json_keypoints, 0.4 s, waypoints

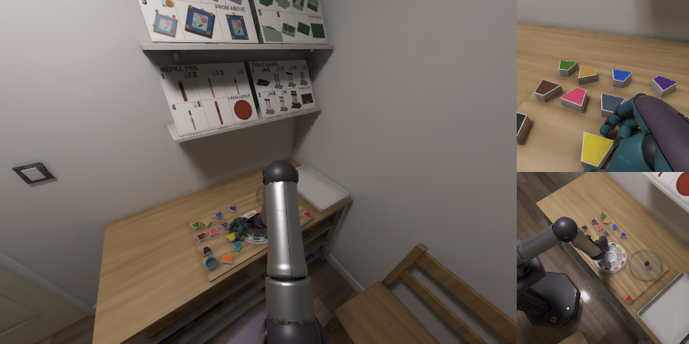R 540 -51 40, -2 58 -82, 100 2 0, 27, tips 15 17 124, 15 75 125, 6 43 74, -10 40 66, -21 40 60. Base. Camera 18 108 831, 69 -41 -59, -51 -86 0
{"arm": {"points": [542.3, -120.1, 138.6, 516.8, -51.6, 40.6, 563.9, -50.6, 40.4], "thumb": [15.2, 17.0, 124.5], "index": [14.9, 75.0, 125.1], "middle": [6.1, 43.3, 73.9], "ring": [-9.9, 40.0, 66.3], "little": [-21.4, 39.6, 59.8]}, "base": [0.0, 0.0, 0.000]}

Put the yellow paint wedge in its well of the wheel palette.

{"arm": {"points": [541.5, -115.0, 132.0, 519.8, -46.7, 33.6, 560.4, -46.0, 33.5], "thumb": [15.3, 23.7, 124.1], "index": [14.9, 69.8, 125.1], "middle": [6.0, 43.4, 73.8], "ring": [-9.9, 40.0, 65.0], "little": [-21.2, 39.6, 59.3]}, "base": [0.1, 0.3, 0.000]}
